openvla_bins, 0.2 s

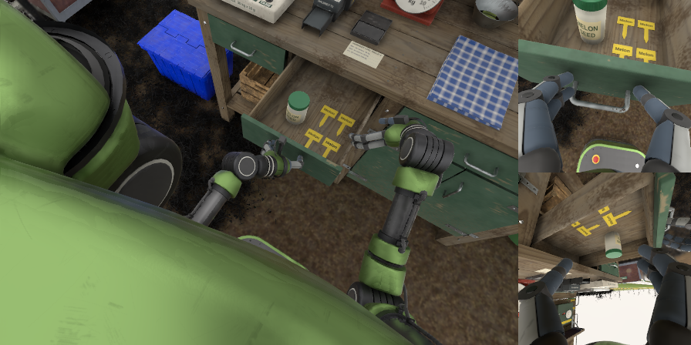R 315 -121 746, -36 -21 91, -83 51 -21, 94, tips 0 -56 145, 12 55 146, -12 55 147. L 88 -67 859, 34 -35 87, 89 42 -17, 85, tips 0 51 145, 12 -51 146, -12 -52 146. Camera 873, 0 -38 -93

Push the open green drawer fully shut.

129 127 129 128 128 128 191 128 128 128 128 128 128 128 128 128 145 103 138 128 128 128 175 128 128 128 128 128 128 128 128 128
